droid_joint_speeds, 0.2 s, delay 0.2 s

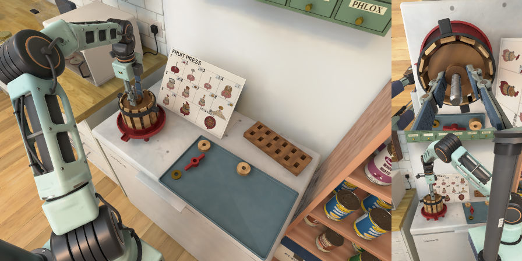R joints -58 46 -41 77 31 68 99, 516 327 177, 0 0 -100, 99 10 0, 41. Torso joints 407. Base. Camera 27 -236 815, 55 32 -77, 51 -86 1

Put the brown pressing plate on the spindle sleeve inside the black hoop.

[0.00, 0.00, 0.00, 0.00, 0.00, 0.00, 0.00, 0.60, 0.000, 0.000, 0.000, 0.00]
